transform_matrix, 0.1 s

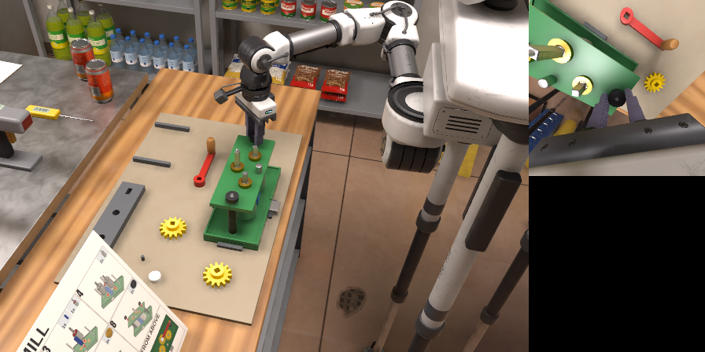R 589 -130 151, 0 1 -100, 72 -70 0, 29. Base. Camera 372 836 938, 14 -72 -68, -98 -22 3
matrix: 0.699 0.716 0.003 0.589 0.716 -0.699 0.007 -0.130 0.007 -0.002 -1.000 0.151; gripper: 0.029
base: 0.000 0.000 0.000

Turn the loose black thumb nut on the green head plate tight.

matrix: 0.965 0.262 -0.001 0.589 0.262 -0.965 0.008 -0.131 0.001 -0.008 -1.000 0.151; gripper: 0.000
